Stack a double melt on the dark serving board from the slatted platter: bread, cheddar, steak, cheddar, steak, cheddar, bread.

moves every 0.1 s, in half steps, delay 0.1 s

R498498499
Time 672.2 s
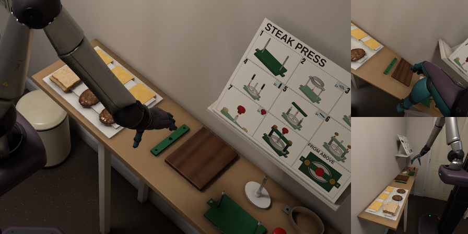C552 R513806464500600500569500572096t515488623i521606624m504606625r487607622l472604602e445684452

hold
Ri501500500r500489501l500498501
Ri502500500m501500500r500458494l502476507
Rm502500500r502436467l506446496
Rm502500500r503448447l507438468
Ri501500500r502475456l504461454
Rl502488462
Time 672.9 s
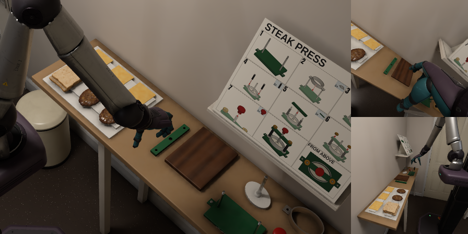C552 R513806464500600500569500572096t515488623i523606624m506606625r490540581l478542588e445683452

hold
Rr500501495l501501494
R490504510500494500500l500500498
R475512532500486500500
R455524560500476500500
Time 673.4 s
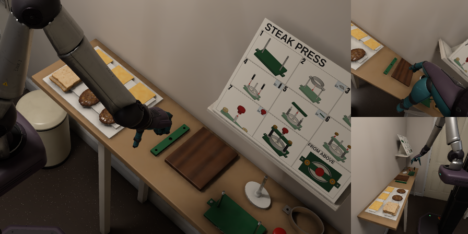C552 R513806464500600500569500573096t515488623i524605624m506606625r490540567l479539560e445683452

R438532582500468500500
R428536597500462500500
R424538604500458500500
R422538608503456499500
R422540608502456501500
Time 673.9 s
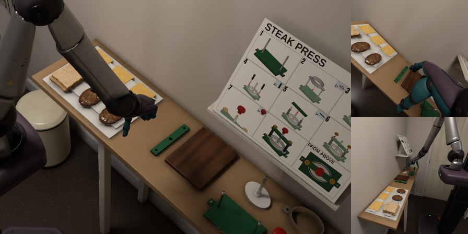C552 R499813484500600499547500588096t515488623i524605624m506606625r490540566l478539560e447685458

R422540608502456501500
R423540606502456501500
R423540606503456499500
R423540606503456499500
R422538608500458500500
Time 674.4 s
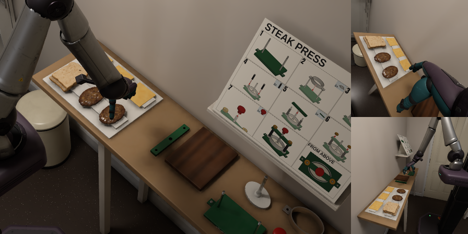C552 R484822506500600500518500598096t515488623i524605624m506606625r490540566l478539560e450689466

R422538608500458500500
R423538606500458500500
R423540606503456499500
R423538606502456501500
R423538606502456501500
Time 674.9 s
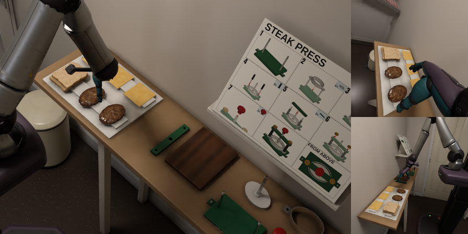C552 R468830530500600500486500599096t515488623i524605624m506606625r490540566l478539560e452697480

R423538606502458501500
R423540606503458499500
R424540604503456499500
R424540604502456501500
R428546600502458501500
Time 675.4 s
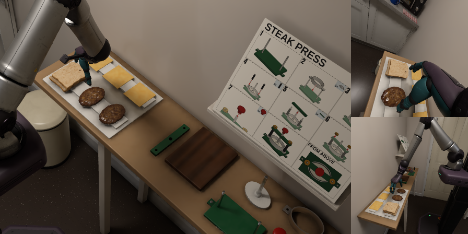C552 R451839554500600500454500589096t515488623i524605624m506606625r490540566l478539560e450709496

R432560593500458500500
R449568570501462498500
R468570542503468499500
R487554516503480499500
R496530503502490501500
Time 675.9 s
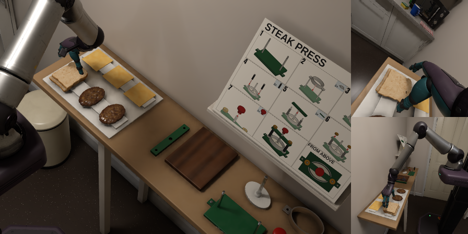C552 R438854573500600500428500570096t515488623i524605624m506606625r490540566l478539560e443729513

hold
hold
hold
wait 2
R502496497
hold
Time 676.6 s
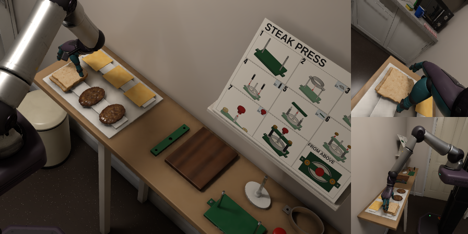C552 R438857574499600500426499568096t515488623i524605624m506606625r490540566l478539560e443731513

hold
R500498496
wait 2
R499500497
R498512495
R499528493
R500544491e519536506
